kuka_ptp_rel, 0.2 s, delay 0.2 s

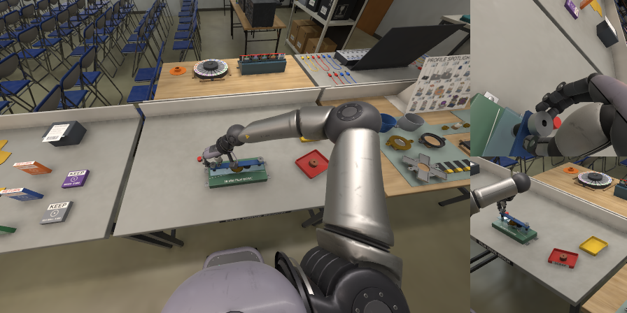R joints 110 28 49 100 126 23 148, 474 31 902, 0 0 -100, 25 97 0, 26, tips 11 19 104, 20 57 105, 5 59 105, -8 36 47. Torso joints 789. Base. Head -8 55. Camera 123 -11 1451, 57 -8 -82, -14 -99 0

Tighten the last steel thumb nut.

PTP_REL {A1 -6.49, A2 2.07, A3 8.09, A4 -4.99, A5 3.44, A6 10.27, A7 -15.07}
GRIP(34.4)
SET_ring({ring_x 0.0, ring_y -0.7, ring_z 1.9})
